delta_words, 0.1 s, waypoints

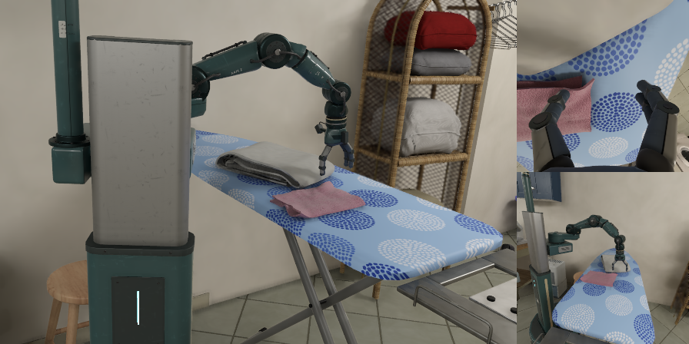R 254 419 1492, 10 99 7, 81 -13 57, 89, tips 0 -52 122, 10 51 123, -10 52 123. Camera 1385, 2 29 96, 100 -6 0

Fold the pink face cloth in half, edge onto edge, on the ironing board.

R right 0 close 5t500504500i500496500m500497500
